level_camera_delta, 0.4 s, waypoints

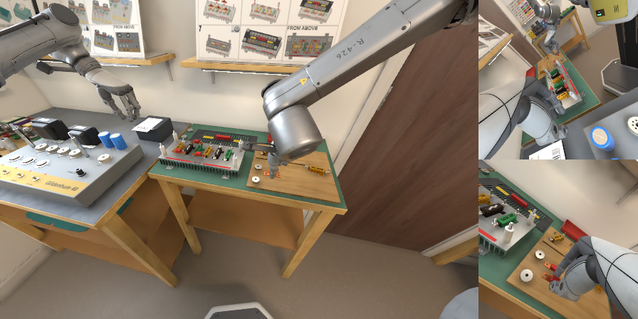R 106 358 356, -1 100 1, 23 0 97, 1, tips 17 39 134, 18 62 135, 7 48 68, -12 47 60. L -395 251 523, 0 100 0, -99 0 14, 20, tips 16 -33 134, 25 -68 135, 7 -68 136, -11 -43 71. Base. Head -5 41. Camera 421, 0 65 76, 100 0 0

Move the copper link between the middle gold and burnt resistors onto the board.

R503535497500500499499t500506499i500495499m500499500r500499500 L499501500500500500501t500500500r500500499 B500500500
